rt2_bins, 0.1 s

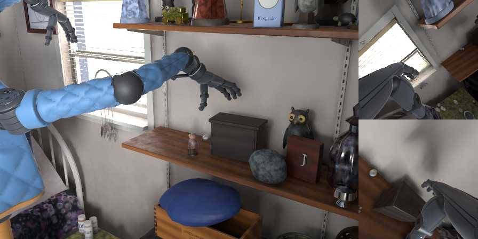R 590 -580 200, -5 -41 -91, 98 -19 4, 96, tips 17 -37 107, 32 130 107, 6 131 108, -21 131 104. L 366 -14 422, 0 0 -100, -100 0 0, 96, tips 17 13 122, 29 -106 123, 6 -107 125, -18 -107 121. Camera -473 -1193 563, 76 57 -32, 59 -81 -2

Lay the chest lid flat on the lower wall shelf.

0 129 124 132 120 128 128 0 128 128 128 128 128 128 128 128 128 128 128 128 128 128 128 128 128 128 0 128 128 128 128 128 128 128 128 128 128 128 128
